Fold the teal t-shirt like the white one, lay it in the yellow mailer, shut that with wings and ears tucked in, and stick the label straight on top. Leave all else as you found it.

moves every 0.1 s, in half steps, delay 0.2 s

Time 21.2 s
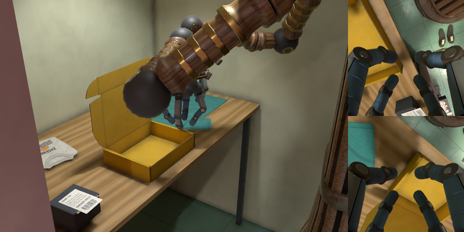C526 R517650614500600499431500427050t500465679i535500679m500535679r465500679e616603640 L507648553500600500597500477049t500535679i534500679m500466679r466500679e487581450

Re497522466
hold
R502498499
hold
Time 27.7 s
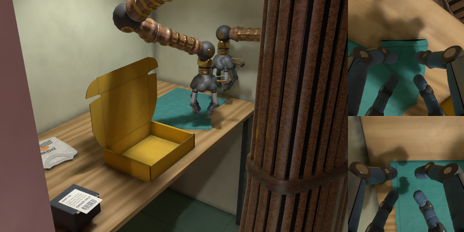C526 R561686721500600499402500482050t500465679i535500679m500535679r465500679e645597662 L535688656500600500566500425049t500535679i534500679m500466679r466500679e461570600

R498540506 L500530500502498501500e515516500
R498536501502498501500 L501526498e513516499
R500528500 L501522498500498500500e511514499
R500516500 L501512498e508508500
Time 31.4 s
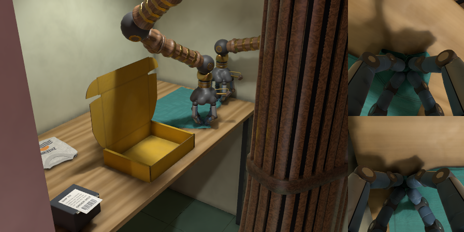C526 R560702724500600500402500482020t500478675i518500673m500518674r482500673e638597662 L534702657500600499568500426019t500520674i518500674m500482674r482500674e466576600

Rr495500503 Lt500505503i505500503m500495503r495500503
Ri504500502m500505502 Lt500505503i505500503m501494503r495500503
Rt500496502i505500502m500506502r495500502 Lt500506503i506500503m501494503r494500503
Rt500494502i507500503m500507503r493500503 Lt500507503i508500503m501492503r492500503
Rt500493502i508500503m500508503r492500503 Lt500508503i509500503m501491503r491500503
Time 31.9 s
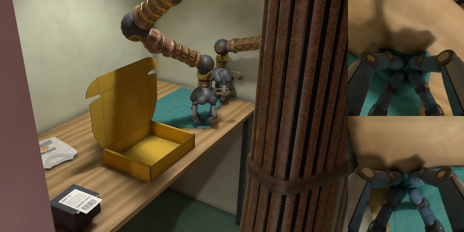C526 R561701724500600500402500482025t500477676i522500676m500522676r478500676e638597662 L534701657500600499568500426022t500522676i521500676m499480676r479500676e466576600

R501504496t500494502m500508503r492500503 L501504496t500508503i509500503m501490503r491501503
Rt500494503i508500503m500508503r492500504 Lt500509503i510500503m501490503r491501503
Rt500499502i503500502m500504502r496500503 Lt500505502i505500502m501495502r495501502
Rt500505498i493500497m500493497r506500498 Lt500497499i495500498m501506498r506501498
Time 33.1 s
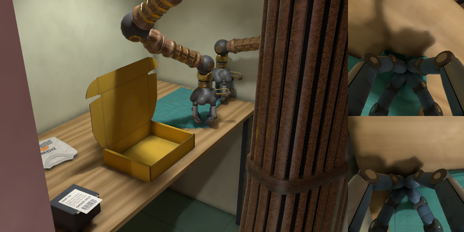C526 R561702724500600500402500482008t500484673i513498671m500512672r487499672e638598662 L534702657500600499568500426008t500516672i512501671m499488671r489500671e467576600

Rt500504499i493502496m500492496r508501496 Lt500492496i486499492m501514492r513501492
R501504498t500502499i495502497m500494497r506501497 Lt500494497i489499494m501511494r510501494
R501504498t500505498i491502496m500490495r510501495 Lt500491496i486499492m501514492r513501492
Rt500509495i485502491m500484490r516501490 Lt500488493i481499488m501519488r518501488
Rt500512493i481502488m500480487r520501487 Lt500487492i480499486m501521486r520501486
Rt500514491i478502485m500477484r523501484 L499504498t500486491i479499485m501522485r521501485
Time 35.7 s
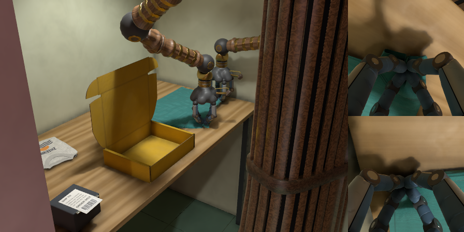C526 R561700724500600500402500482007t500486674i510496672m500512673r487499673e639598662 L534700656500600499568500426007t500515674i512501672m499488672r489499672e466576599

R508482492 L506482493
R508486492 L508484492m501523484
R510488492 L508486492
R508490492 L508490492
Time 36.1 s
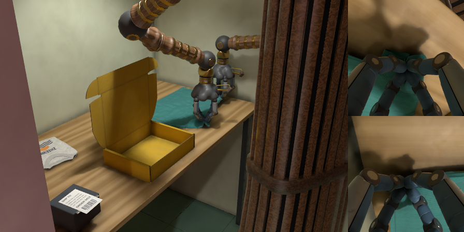C526 R562696722500600500402500482007t500486674i510496672m500512673r487499673e643598661 L536696655500600500568500426007t500515674i512501673m499488672r489499672e464575599

R505494495 L504494495e500494506
Lr522501484
hold
L501500496
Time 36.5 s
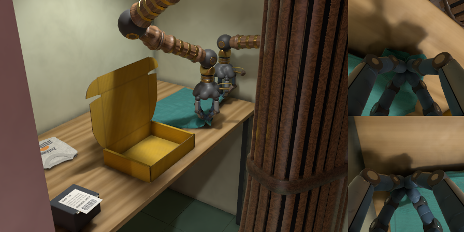C526 R563695722500600500402500482007t500486674i510496672m500512673r487499673e644599660 L537694655500600500568500426007t500515674i512501673m499488672r489499672e464574600

Li477499484
hold
Lt500485490
hold
L501500496
hold
L501498498
hold
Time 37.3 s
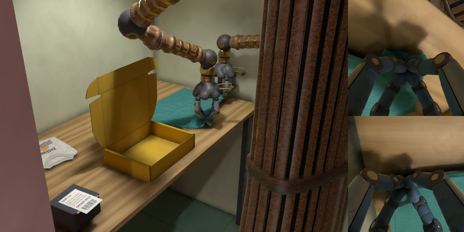C526 R563695722500600500402500482007t500486674i510496672m500512673r487499673e644599660 L537695654500600499568500426007t500515674i512501673m499488673r489499672e464574600

R504498495 L503498497
R508498492 L508500492
R513498489 L514498487
R516498486 L514498485
R517498484 L516498486
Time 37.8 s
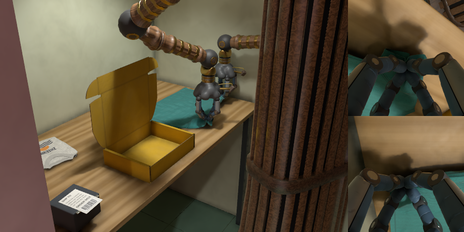C526 R565695721500600500402500482007t500486674i510496672m500512673r487499673e646600659 L539694653500600499568500426007t500515674i512501673m499488673r489499672e464574600

R517498484 L516500486
R521498485 L519498484
R521498483 L521498483e507502504
R522500481 L524498482e509502505
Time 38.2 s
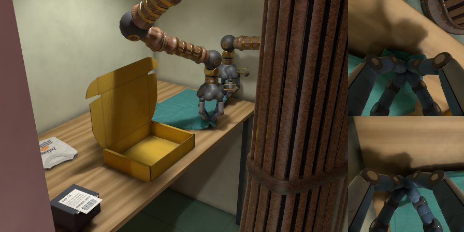C526 R569695718500600500402500482007t500486674i510496672m500512673r487499673e650602655 L542694650500600500568500427007t500515674i512501673m499488673r489499672e466576599

R524500482 L522500481e508506502
R524498482 L522500481e508508500
R524498480 L524498480e510508503
R524498480 L526498480e510506503
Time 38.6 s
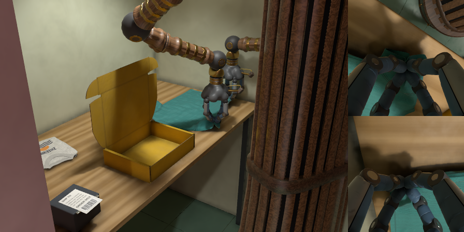C526 R574695714500600500402500482007t500486674i510496672m500512673r487499673e655604651 L547694647500600500568500426007t500515674i512501673m499488673r489499672e467577600

R527500478 L525500478e510508501
R526498480 L524498480e510508501
R526498480 L524498480e510508501
R524498480 L524498480e510508501
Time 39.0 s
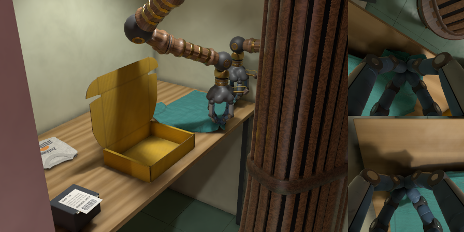C526 R579695710500600500402500481007t500486674i510496672m500512673r487499673e660606645 L553694643500600500568500426007t500515674i512501673m499488673r489499672e470579600

R524498480e520502489 L525498478e512508501
R524498480 L524500480e512508503
R524498482 L524500482
R524500482 L522498481
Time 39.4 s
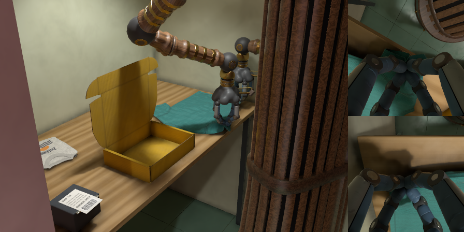C526 R585695706500600500402500482007t500486674i510496672m500512673r487499673e665608641 L559694639500600500568500427007t500515674i512501673m499488673r489499672e472581601

R523498484 L522498481
R522498481 L522498481
R519498483 L519498483
R517498484 L517498484
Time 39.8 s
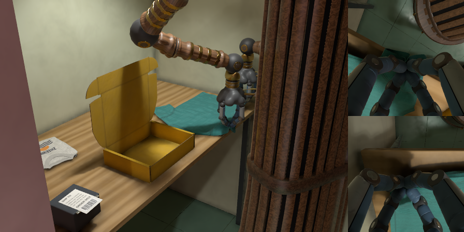C526 R590695703500600500402500481007t500486674i510496672m500512673r487499673e669609636 L564694635500600499568500426007t500515674i512501673m499488673r489499672e475583601

R516498486 L516500486
R514498487 L516500488e509502505
R514498487 L513498489e507500506
R509498490 L509498490e503500503
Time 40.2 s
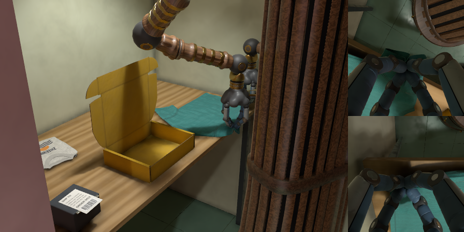C526 R593695700500600500402500482007t500486674i510496672m500512673r487499673e672609633 L567694633500600499568500426007t500515674i512501673m499488673r489499672e477584601

hold
hold
hold
hold
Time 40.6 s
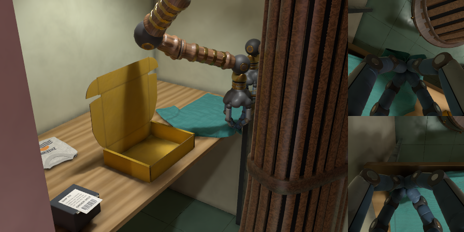C526 R595695699500600500402500482007t500486674i510496672m500512673r487499673e673609632 L569694632500600500568500426007t500515674i512501673m499488673r489499672e477584601

hold
L499498498
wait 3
R498496499499500498500 L496492501
R498492499 L491486504501500498500
R496490501497500495500 L488482505
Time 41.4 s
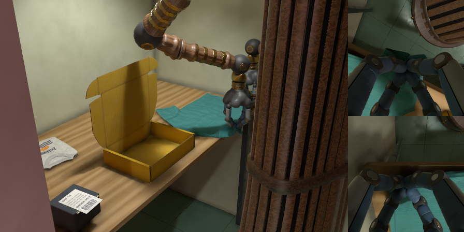C526 R595695699500600500402500482007t500486674i510496672m500512673r487499673e673609633 L568694632500600499568500426007t500515674i512501673m499488673r489499672e477584601

R496490501495500495500 L489482503499500498500
R493490502495500495500 L486480505
R495490503498500493500 L485480508499500498500
R493490502496500493500 L485478508499500498500
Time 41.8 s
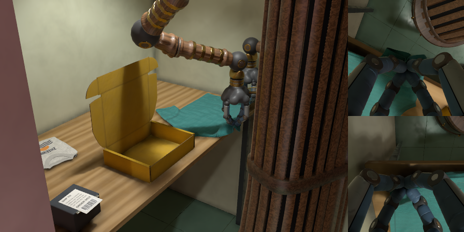C526 R594693700504600497402503481007t500486674i510496672m500512673r487499673e671608636 L566690633501600499568498426007t500515674i512501673m499488673r489499672e474582601

R491490502496500493500 L483478508499500498500e481480503
R489490503496500493500 L478480511499500498500
R489492503496500493500 L478482511497500497500
R489492503496500493500 L478482513497500497500
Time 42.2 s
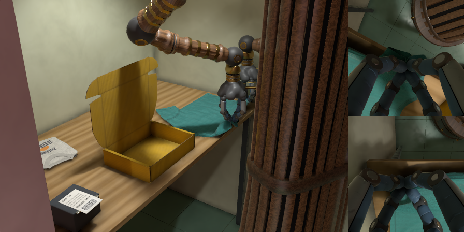C526 R593692701508599494402507481007t500486674i510496672m500512673r487499673e668607640 L563686635503600498568497426007t500515674i512501673m499488673r489499672e471579601

R490492506494500492500 L475484514499500498500
R488492507494500490500 L473484513499500496500
R486492506494500490500 L473484513497500495500
R486492506494500492500 L470486517e482480499
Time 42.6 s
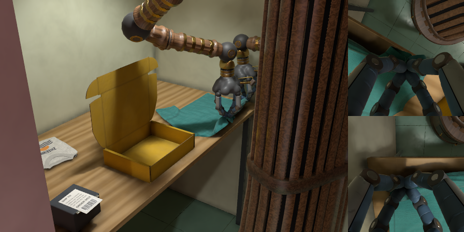C526 R590690702515598489403513481007t500486674i510496672m500512673r487499673e661604648 L558682639505600496568494427007t500515674i512501673m499488673r489499672e465575599

R488494507496500493500 L468488518499500498500e481478501
R488496507496500491500 L470488519497500497500
R486498506494500490500 L470492519497500495500
R486498506494500492500 L468496518
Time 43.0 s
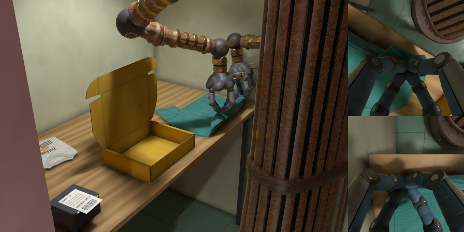C526 R588689704522597485404518480007t500486674i510496672m500512673r487499673e655602654 L551680643508600494567490427007t500515674i512501673m499488673r489499672e461572599

R486500506494500492500 L469500516499500498500
R488502507494500490500 L470504517497500497500
R488502507494500490500 L472508519499500496500
R488502507496500493500 L472512519499500496500e495496496
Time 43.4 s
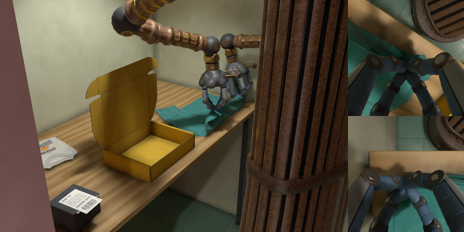C526 R585689706527594481405523479007t500486674i510496672m500512673r487499673e649599659 L546679647510599493567488427007t500515674i512501673m499488673r489499672e459570597

R486504506496500493500 L473514515
R488504507494500492500 L473514515499498498500
R490504506494498492500 L475514514499498498500
R490504506496500493500 L478514513499500498500
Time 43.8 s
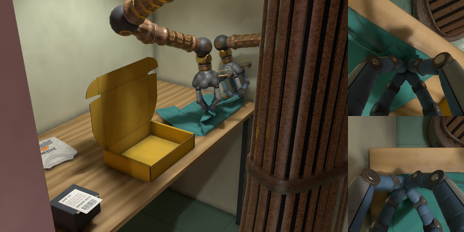C526 R582690708534591477407529478007t500486674i510496672m500512673r487499673e639595664 L540682652513599491566485427007t500515674i512501673m499488673r489499672e457570596

R490504506496500491500 L480516511499500498500
R491504504496500493500 L483516510499500498500
R491504502498500493500 L483518510499500498500
R493506502498500493500 L485518508499500498500
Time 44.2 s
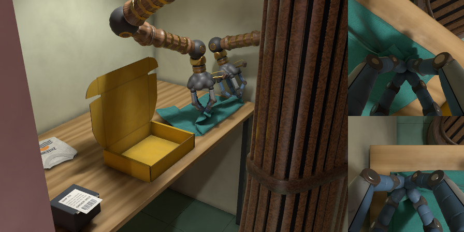C526 R580692709540587472409534476007t500486674i510496672m500512673r487499673e627591668 L534686655515598490567482428007t500515674i512501673m499488673r489499672e458572595

R493506502495500495500 L488518507e507506504
R493504502495500495500 L490518508501500498500e509504507
R495504503497500495500 L490518506
R496504501499500496500 L491516504499500498500
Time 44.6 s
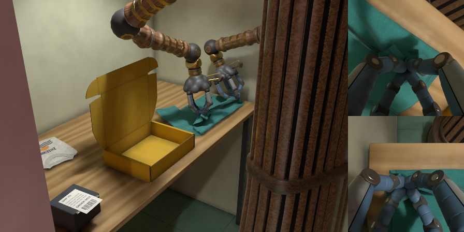C526 R579694710544585470411537476007t500486674i510496672m500512673r487499673e619589669 L532689657517598489566480428007t500515674i512501673m499488673r489499672e459573595

R499504498499498496500 L491514502
L496506501
R501496498500500500500
hold
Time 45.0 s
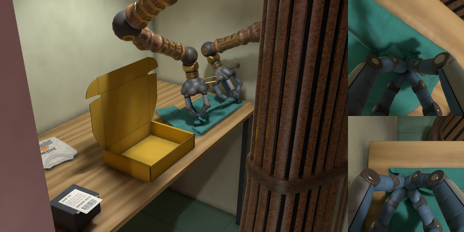C526 R577695711547582468412540474007t500486674i510496672m500512673r487499673e610586669 L529693659519597487566478428007t500515674i512501673m499488673r489499672e460574595

hold
hold
hold
R504496495
